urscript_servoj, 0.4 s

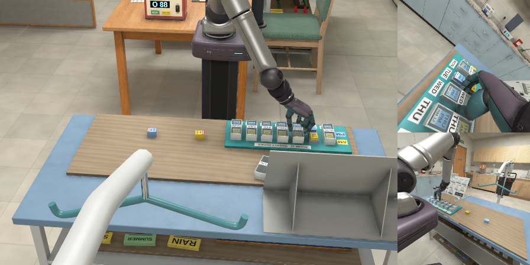R joints -8 57 26 97 42 20 -109, 450 327 58, 1 1 -100, -2 100 1, 33, tips 15 21 124, 24 69 125, 6 69 126, -10 42 56, -22 42 51. Torso joints 722. Base. Camera 1992 136 1037, -83 -9 -55, -11 99 0
servoj([-0.1384, 0.9893, 0.4574, 1.6930, 0.7277, 0.3461, -1.9099])
rq_move(167)
set_thumb([0.015, 0.021, 0.124])
set_index([0.024, 0.069, 0.125])
set_middle([0.006, 0.069, 0.126])
set_ring([-0.010, 0.042, 0.056])
set_little([-0.022, 0.042, 0.051])
set_torso([0.722])
set_base([0.000, 0.000, 0.0000])

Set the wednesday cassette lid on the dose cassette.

servoj([-0.1448, 0.9730, 0.4529, 1.6958, 0.7262, 0.3547, -1.8958])
rq_move(136)
set_thumb([0.015, 0.015, 0.125])
set_index([0.024, 0.077, 0.126])
set_middle([0.006, 0.077, 0.126])
set_ring([-0.010, 0.041, 0.058])
set_little([-0.021, 0.042, 0.051])
set_base([0.000, 0.000, -0.0001])
